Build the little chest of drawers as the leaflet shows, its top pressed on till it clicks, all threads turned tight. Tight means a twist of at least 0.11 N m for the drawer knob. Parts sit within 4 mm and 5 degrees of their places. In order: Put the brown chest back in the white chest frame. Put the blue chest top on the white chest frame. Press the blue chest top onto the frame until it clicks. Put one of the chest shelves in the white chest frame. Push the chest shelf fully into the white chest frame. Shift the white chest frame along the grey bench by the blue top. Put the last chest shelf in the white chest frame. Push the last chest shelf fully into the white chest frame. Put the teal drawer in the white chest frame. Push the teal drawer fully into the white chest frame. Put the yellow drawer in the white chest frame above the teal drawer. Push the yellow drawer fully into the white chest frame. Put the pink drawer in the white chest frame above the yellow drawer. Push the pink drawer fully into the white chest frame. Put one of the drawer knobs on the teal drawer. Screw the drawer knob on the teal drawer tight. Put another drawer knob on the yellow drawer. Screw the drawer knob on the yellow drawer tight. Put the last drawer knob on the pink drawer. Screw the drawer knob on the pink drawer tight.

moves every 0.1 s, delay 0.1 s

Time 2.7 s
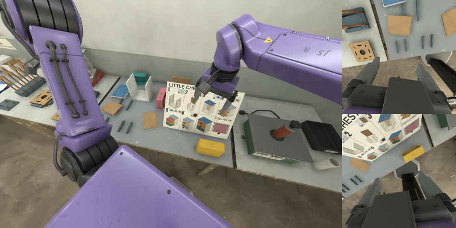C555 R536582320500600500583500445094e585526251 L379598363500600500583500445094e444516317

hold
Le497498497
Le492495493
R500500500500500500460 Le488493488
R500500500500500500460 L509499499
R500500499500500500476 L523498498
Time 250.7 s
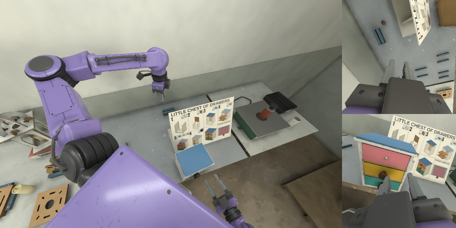C555 R552662271462520590578454543044e625592202 L487614358500600500480500402024e409554327

R550467548490488462500e504429495
R550466548489486463500e499426513
R549465549489484464500e492418531
R550463548489483464500e481411543
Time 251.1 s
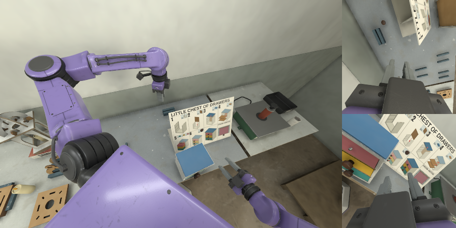C554 R569652287464546581545432558044e628568199 L487614358500600500480500402024e409554327

R549460547488481465500
R545454544488479465500
R534446533487477466500
R519440518486474467500
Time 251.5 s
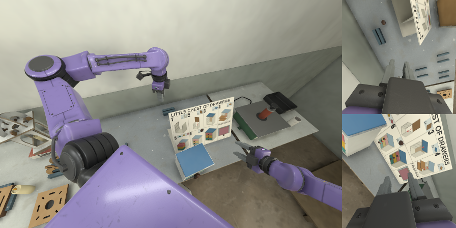C555 R584638302470569566502431573044e621542210 L487614357500600500480500402024e409554326

R496443492484472470500
R477451471484472473500
R468465462485475478500
R470476464488481483500e472469490
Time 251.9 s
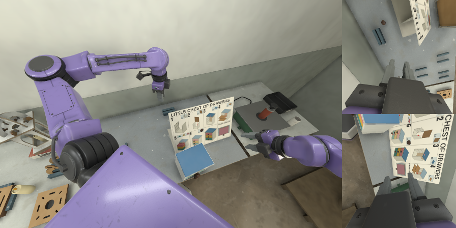C555 R583620300480587545458451576044e611526208 L487614358500600500480500402024e409554327

R480488476492488490500e482481495
hold
hold
hold
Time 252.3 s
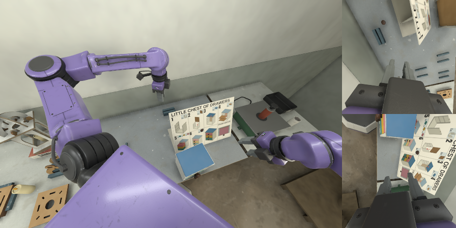C555 R577615292486592535442463573044e605518206 L487614358500600500479500402024e410554327

hold
hold
hold
hold
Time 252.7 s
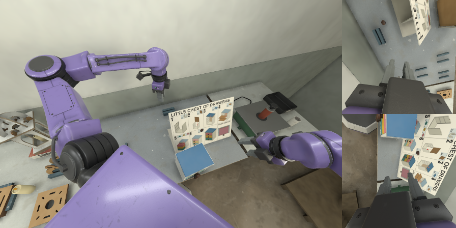C555 R577616292485593535442463573044e604519206 L487614358500600500479500402024e409554327

B501500506
B502500517
B503500532
R499500501 L498500501 B504500545
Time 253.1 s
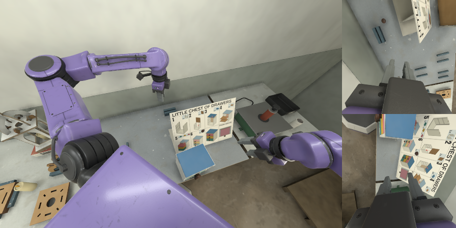C554 R577616292485592535443463573044e604519205 L487614358500600500480500402024e410554328

R498500502 B505500556
B507500566
R499500501 L499500500 B507500573
L499500500 B508501579
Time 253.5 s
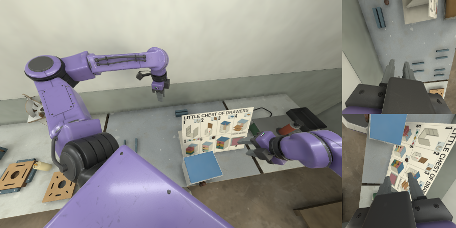C555 R577616292485593535442463573044e604519203 L487614358500600500480500402024e412554328

R499500500500499500500 B508501582
B509501583
B508501582
B508501578
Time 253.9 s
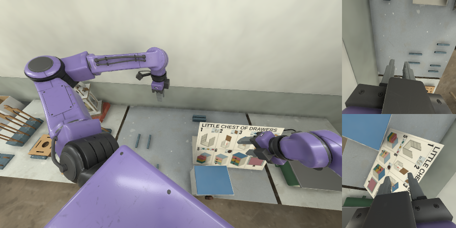C555 R576616292485593535442463573044e604519202 L487614358500600500480500402024e412554328

L500500499 B507501573
B506501564
B505500555
R501499499 L501499499 B504500543
